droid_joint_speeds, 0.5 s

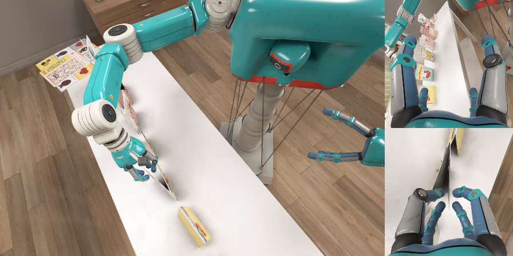R joints 60 72 -48 78 -77 79 -90, 549 -397 150, 21 36 -91, 33 -90 -28, 23, tips 0 -18 123, 18 0 123, 0 18 123, -18 0 123. L joints 55 28 -21 92 -66 92 -144, 405 45 247, -42 -81 -42, -87 49 -7, 126, tips 0 73 123, 73 0 123, 0 -73 123, -73 0 123. Torso joints 492. Camera 678 -204 683, -47 -15 -87, -20 98 -6

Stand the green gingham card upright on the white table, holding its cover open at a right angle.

[0.00, 0.00, 0.00, 0.00, 0.00, 0.00, 0.00, 0.88, 0.000, 0.010, 0.000, -0.009, 0.000, 0.000, 0.000, -0.009, 0.000, 0.009, 0.000, 0.000, 0.00, 0.01, -0.02, 0.10, -0.10, -0.11, 0.09, 0.10, 0.000, -0.024, 0.000, -0.024, 0.000, 0.000, 0.000, 0.024, 0.000, 0.024, 0.000, 0.000, 0.000]
